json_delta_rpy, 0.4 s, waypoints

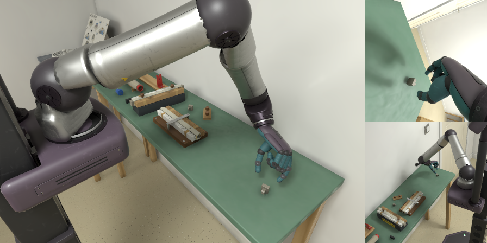R 460 -289 69, -49 -11 -86, 20 -98 0, 31, tips 15 15 124, 15 78 125, 6 43 74, -10 40 66, -21 39 60. Base. Camera -29 -531 594, 50 66 -56, 77 -63 -5

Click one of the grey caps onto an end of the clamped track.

{"arm": {"position": {"x": -3.2, "y": -3.9, "z": -35.0}, "rotation": {"roll": 0.0, "pitch": 0.0, "yaw": -0.4}, "grip": 0.23, "thumb": {"thumb_x": 0.0, "thumb_y": 7.0, "thumb_z": 0.0}, "index": {"index_x": 0.0, "index_y": -5.0, "index_z": 0.0}, "middle": {"middle_x": 0.0, "middle_y": 0.0, "middle_z": 0.3}, "ring": {"ring_x": 0.1, "ring_y": 0.2, "ring_z": -0.4}, "little": {"little_x": 0.1, "little_y": -0.8, "little_z": -1.1}}, "base": {"forward": 0.1, "left": 0.3, "turn_left": 0.0}}
